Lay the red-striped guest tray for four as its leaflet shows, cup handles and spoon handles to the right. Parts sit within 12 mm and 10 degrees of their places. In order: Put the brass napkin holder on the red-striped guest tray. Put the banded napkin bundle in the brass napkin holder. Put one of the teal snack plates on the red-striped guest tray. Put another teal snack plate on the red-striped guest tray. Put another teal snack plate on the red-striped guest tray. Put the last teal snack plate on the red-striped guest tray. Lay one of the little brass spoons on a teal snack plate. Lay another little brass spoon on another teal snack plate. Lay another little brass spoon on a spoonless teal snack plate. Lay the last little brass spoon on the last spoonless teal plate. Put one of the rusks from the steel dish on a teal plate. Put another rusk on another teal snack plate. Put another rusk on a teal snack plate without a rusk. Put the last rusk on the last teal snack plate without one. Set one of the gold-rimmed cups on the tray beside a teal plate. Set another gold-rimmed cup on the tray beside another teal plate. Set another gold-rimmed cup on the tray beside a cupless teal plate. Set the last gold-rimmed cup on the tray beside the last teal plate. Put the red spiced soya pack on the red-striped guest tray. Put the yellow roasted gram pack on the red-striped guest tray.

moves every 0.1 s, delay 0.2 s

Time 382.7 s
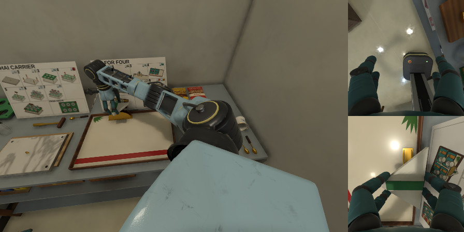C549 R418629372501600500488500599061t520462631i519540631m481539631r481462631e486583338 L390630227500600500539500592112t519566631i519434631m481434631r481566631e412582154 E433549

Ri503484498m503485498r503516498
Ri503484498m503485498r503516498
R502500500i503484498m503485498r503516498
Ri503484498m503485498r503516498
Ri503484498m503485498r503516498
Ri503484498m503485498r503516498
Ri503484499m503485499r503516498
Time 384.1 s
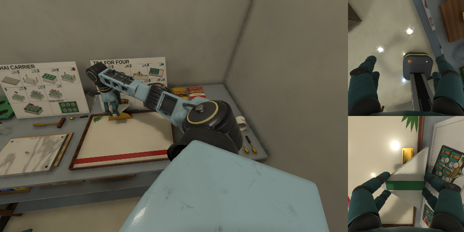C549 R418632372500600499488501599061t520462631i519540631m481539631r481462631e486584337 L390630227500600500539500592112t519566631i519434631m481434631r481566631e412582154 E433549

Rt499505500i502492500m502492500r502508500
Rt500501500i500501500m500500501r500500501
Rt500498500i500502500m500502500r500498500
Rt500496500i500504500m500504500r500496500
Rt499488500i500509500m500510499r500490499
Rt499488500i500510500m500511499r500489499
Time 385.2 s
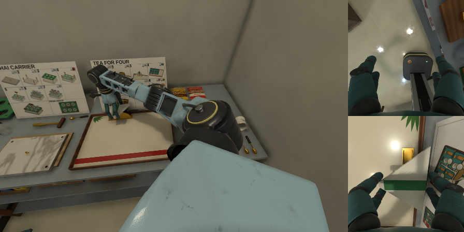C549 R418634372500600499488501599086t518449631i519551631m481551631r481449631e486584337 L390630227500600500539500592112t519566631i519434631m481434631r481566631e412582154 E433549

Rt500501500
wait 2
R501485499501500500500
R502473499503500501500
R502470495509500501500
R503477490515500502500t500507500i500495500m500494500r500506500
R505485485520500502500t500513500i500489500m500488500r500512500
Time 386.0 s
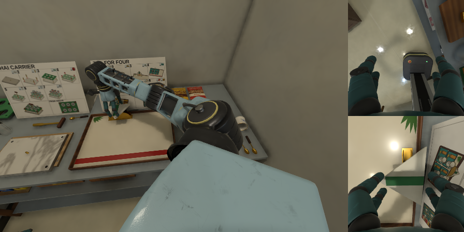C549 R418628372500600502488498599085t518450631i519551631m481550631r481450631e487584338 L390630227500600500539500592112t519566631i519434631m481434631r481566631e413582154 E433549

R508491482522500502500t500512500i500489500m500488500r500512500
R511496481522500503500t500512500i500489500m500488500r500512500e524510505
R513499481522500503500t500512500i500489500m500488500r500512500
R515501482522500503500t500512500i500489500m500488500r500512500
R516502483522500502500t500505500i500488500m500490500r500506500
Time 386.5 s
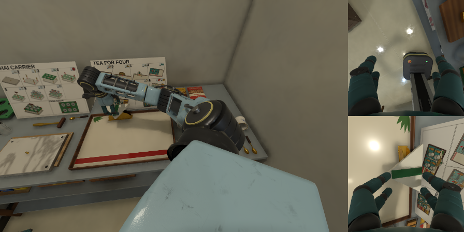C549 R420623366496594533489467594057t518465631i519539631m481537631r481463631e496588340 L390630227500600500539500592112t519566631i519434631m481434631r481566631e412582154 E433549

R516504484522500502500t500504500i500495500m500495500r500505500
R516505485523500502500i500494500m500496500r500504500
R516506485523500502500t500504499i500495499m500495499r500506499
R515507485523500502500t500501500i500498500m500499500r500501500
R511510485522500503500i500499500m500499500r500501500
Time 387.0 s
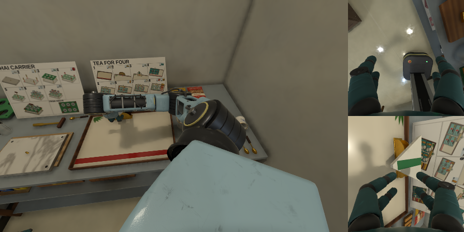C549 R427624360492577564491436576036t518475631i519527632m481526631r481473631e505591341 L390630227500600500539500592112t519566631i519434631m481434631r481566631e412582154 E433549

R506513486523501503500
R498515488523501503500
R492514490523500502500
R487513492523500502500
R484511494523500502500
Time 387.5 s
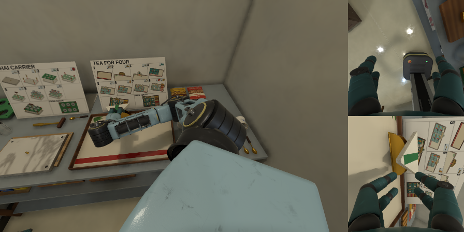C549 R429629355490550586495413549034t518475631i519525631m481525631r481475631e506596338 L390630227500600500539500592112t519566631i519434631m481434631r481566631e412582154 E433549

R483510495522500503500e475509482
R484509495521499503500
R486507496518499502500
R490505497514499502500
R494503498509499501500
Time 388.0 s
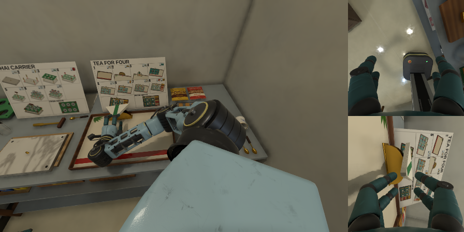C549 R422633353489517598498401517034t518475631i519525631m481525631r481475631e496602330 L390630227500600500539500592112t519566631i519434631m481434631r481566631e412583154 E433549

R498501499
hold
hold
hold
hold
R500500508
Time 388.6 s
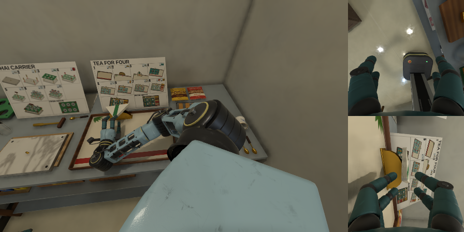C549 R420634352488507599499400507034t518475631i519525631m481525631r481475631e492603326 L390630227500600500539500592112t519566631i519434631m481434631r481566631e412583154 E433549

R500500516499501500500
R499501522
R499501524
R499501522
R499500518
R500500511
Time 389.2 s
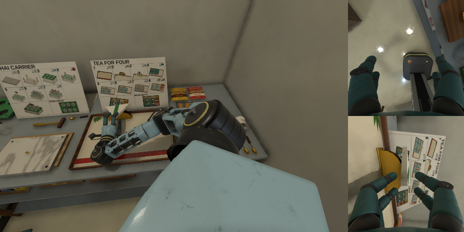C549 R419635359489507599499400507034t518475631i519525631m481525631r481475631e493602328 L390630227500600500539500592112t519566631i519434631m481434631r481566631e412583154 E433549

hold
R501499501
Rt500505500i500494500m500495500r500505500
hold
Rt500505500i500494500m500495500r500505500
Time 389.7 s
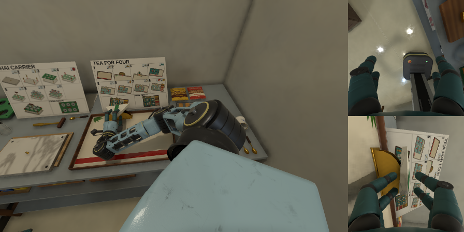C549 R419635364489508599499400507034t518475631i519525631m481525631r481475631e493602329 L390630227500600500539500592112t519566631i519434631m481434631r481566631e412583154 E433549

Rt500505500i500494500m500495500r500505500
Rt500505500i500494500m500495500r500505500
Rt500505500i500494500m500495500r500505500
Rt500505500i500494500m500495500r500505500
Rt500505500i500494500m500495500r500505500
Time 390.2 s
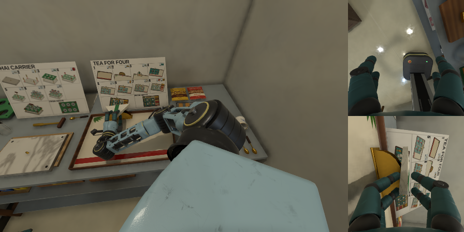C549 R419635364488508599499400507018t518483631i519517631m481518631r481482631e493602329 L390630227500600500539500592112t519566631i519434631m481434631r481566631e412583154 E433549

Rt501500500i500499500m500495500r500505500
Rt500502499i500495498m500497499r500503499
Rt500507497i500487495m500490496r500510496
Rt500513495i500481491m500483492r500516492
Rt500514494i500480490m500481491r500519491
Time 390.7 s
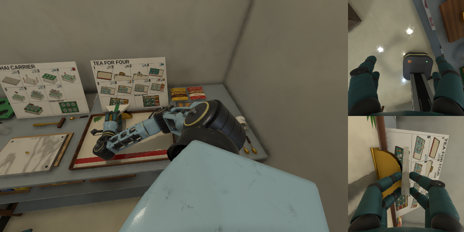C549 R419635364488508599499400507011t519486631i519513632m481513632r481486632e493602329 L390630227500600500539500592112t519566631i519434631m481434631r481566631e412583154 E433549

hold
Rt500512495m500483492r500517492
hold
hold
R501488500
R501477500499500500500
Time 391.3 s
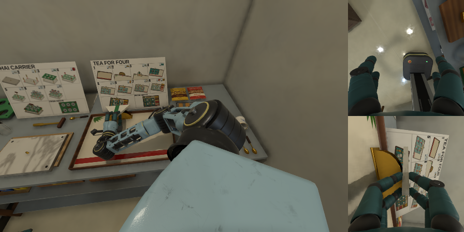C549 R419635364488508599499400507006t519488630i519511631m481511631r481488630e493602329 L390630227500600500539500592112t519566631i519434631m481434631r481566631e412583154 E433549

R501473500493500500500e504488514
R500477500487500499500
R500479501482500498500
R501481501479500498500
R501481501478500498500
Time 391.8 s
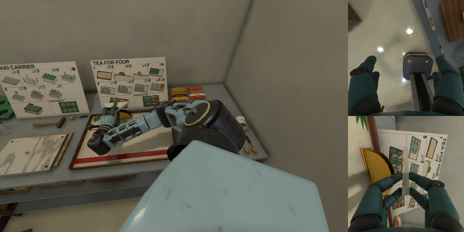C549 R419626364488518598498402518006t519488630i519511631m481511631r481488630e495598333 L390630227500600500539500592112t519566631i519434631m481434631r481566631e412582154 E433549

R500481501477500498500
R500481502477500497500
R500481502477500497500
R501481503477500497500
R501482504477500497500
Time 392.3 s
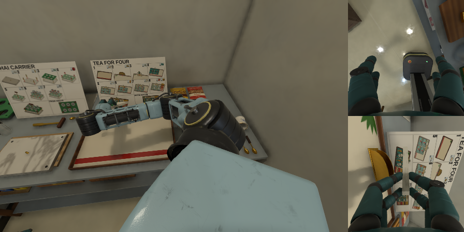C549 R419619364489551586494414550006t519488630i519511631m481511631r481488630e498593338 L390630227500600500539500592112t519566631i519434631m481434631r481566631e412582154 E433549

R500482505477500498500
R500483506477500498500e492486505
R500484508477501497500
R500485510477500497500
R499489512476500497500
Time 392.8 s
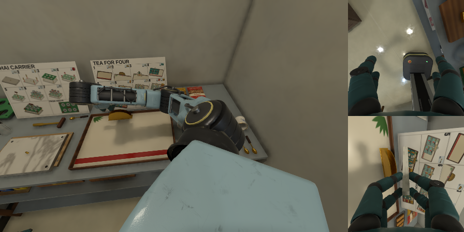C549 R418612366492578562491437577006t519488630i519511631m481511631r481489630e497588341 L390630227500600500539500592112t519566631i519434631m481434631r481566631e412582154 E433549

R499494514476500498500
R499501514477500498500
R500506512478500498500
R500510509478500498500
R500511506479500498500
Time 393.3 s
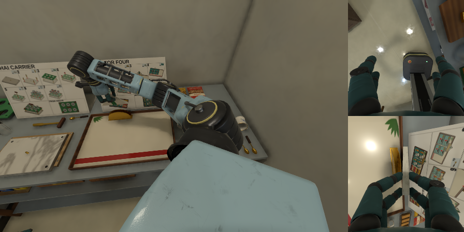C549 R418610371497595530489470595006t519488630i519511631m481511631r481488630e492583341 L390630227500600500539500592112t519566631i519434631m481434631r481566631e412582154 E433549

R501511503482500498500
R501509501486500498500
R501505500492500499500
R501501499
hold
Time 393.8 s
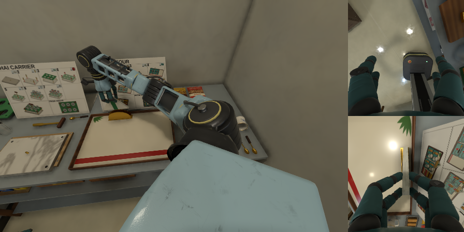C549 R418615373500600501488499599006t519488630i519511631m481511631r481488630e485579339 L390630227500600500539500592112t519566631i519434631m481434631r481566631e412582154 E433549

hold
hold
R501505499
R502511499501500501500
R502517498
R501519499
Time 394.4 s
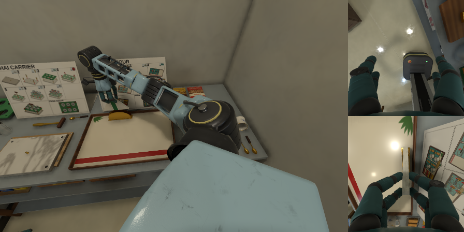C549 R418616373500600500488500599006t519488630i519511631m481511631r481488630e484578339 L390630227500600500539500592112t519566631i519434631m481434631r481566631e412582154 E433549

R501523499
R501526499
R501526498
R501523499
R501517499t500511495m501482491
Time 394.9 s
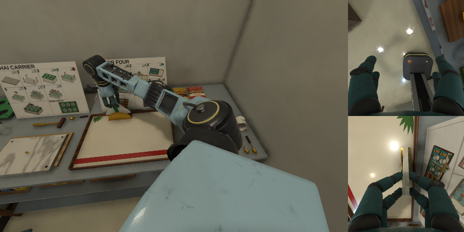C549 R418626373500600501488499599006t519488630i519511631m481511631r481488630e486582338 L390630227500600500539500592112t519566631i519434631m481434631r481566631e412582154 E433549

R502511499
R501505499
R501502499t500508497i500485494m500487494r500513495
Rt500503499i500495498m500495498r500504498
Rt500499500i500501500m500501500r500499500
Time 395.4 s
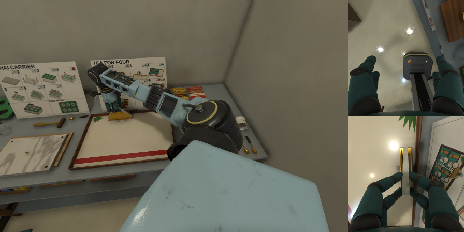C549 R418633373500600501488499599006t519488630i519511631m481511631r481488630e486585337 L390630227500600500539500592112t519566631i519434631m481434631r481566631e412582154 E433549

Rt500497500i500503500m500503500r500497500
Rt500495500i500504500m500505500r500495500
Rt500491500i500510499m500509500r500491500
hold
Rt500496500i500506499r500495500
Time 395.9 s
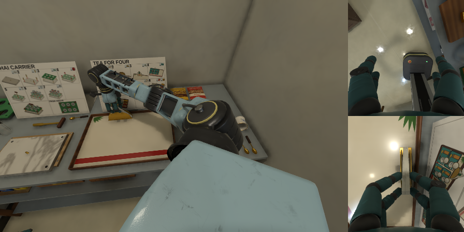C549 R418633373500600501488499599013t519485631i519514632m481515631r481485631e486585337 L390630227500600500539500592112t519566631i519434631m481434631r481566631e412582154 E433549

Ri500502500m500502500
hold
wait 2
R501486499 L502488493500499500500
R503473499500501500500 L504477484500497500500
R512467501 L506468470500495500500
